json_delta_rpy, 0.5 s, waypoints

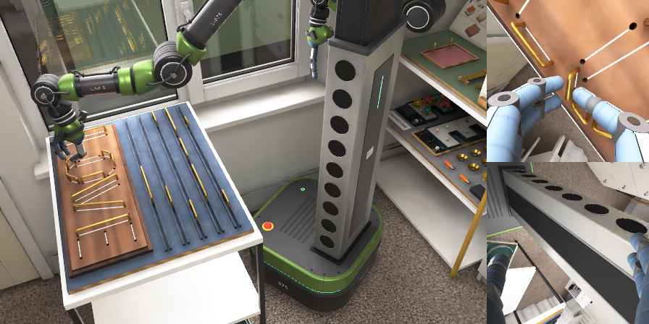R 66 -144 911, -65 27 -71, -76 -20 62, 126, tips 0 -75 146, 12 74 147, -12 74 147. L 497 667 860, 34 11 -93, -90 -24 -35, 10, tips 0 14 145, 12 -13 147, -12 -13 147. Base. Camera -614 1145 1754, 49 -56 -67, -78 -62 -5

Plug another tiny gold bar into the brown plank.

{"right": {"position": {"x": -0.2, "y": -0.8, "z": 0.0}, "rotation": {"roll": 0.1, "pitch": -0.1, "yaw": 0.0}}, "left": {"position": {"x": 1.6, "y": 1.2, "z": 2.0}, "rotation": {"roll": -2.8, "pitch": 7.4, "yaw": -0.7}, "grip": 0.01, "thumb": {"thumb_x": 0.0, "thumb_y": -4.4, "thumb_z": 0.0}, "index": {"index_x": 0.0, "index_y": 4.5, "index_z": 0.0}, "middle": {"middle_x": 0.0, "middle_y": 4.8, "middle_z": 0.0}}, "base": {"forward": -0.1, "left": -0.1, "turn_left": 0.0}}
